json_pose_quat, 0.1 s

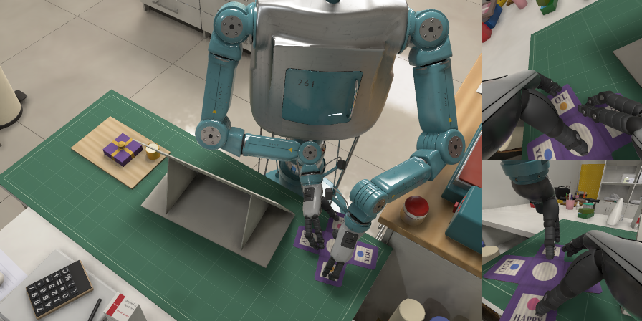R 405 44 784, 40 51 -76, 88 -46 16, 96, tips 15 -12 123, 21 106 124, 4 106 125. L 479 49 796, -28 -12 -95, -95 19 26, 96, tips 15 12 123, 21 -106 124, 4 -106 125. Base. Camera 1065 -150 1916, -62 -5 -78, -7 100 -1
{"right": {"position": [0.405, 0.044, 0.784], "rotation": [0.111, -0.789, -0.509, -0.327], "gripper": 0.096, "thumb": [0.015, -0.012, 0.123], "index": [0.021, 0.106, 0.124], "middle": [0.004, 0.106, 0.125]}, "left": {"position": [0.479, 0.049, 0.796], "rotation": [0.149, 0.635, -0.757, -0.044], "gripper": 0.096, "thumb": [0.015, 0.012, 0.123], "index": [0.021, -0.106, 0.124], "middle": [0.004, -0.106, 0.125]}, "base": [0.000, 0.000, 0.000]}

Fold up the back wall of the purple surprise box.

{"right": {"position": [0.405, 0.044, 0.770], "rotation": [0.111, -0.788, -0.510, -0.326]}, "left": {"position": [0.479, 0.049, 0.781], "rotation": [0.150, 0.636, -0.756, -0.042]}}
